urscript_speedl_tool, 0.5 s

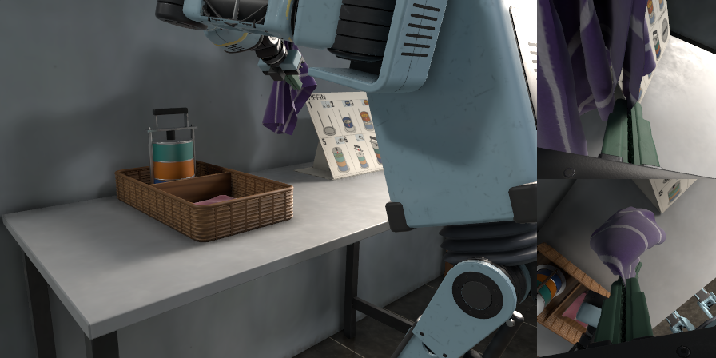R 66 -148 1279, 3 100 1, 99 -3 11, 2. L 79 8 1245, 47 58 66, 81 0 -58, 2. Base. Camera 304, 0 22 98, 100 0 0

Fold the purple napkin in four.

speedl(in_tool([0.010, 0.032, 0.012, 0.02, 0.02, -0.52]), a=5) # right
rq_move(245) # right
speedl(in_tool([0.003, -0.014, -0.102, 0.08, -0.05, -0.06]), a=5) # left
rq_move(255) # left
set_base([0.000, 0.000, 0.000])
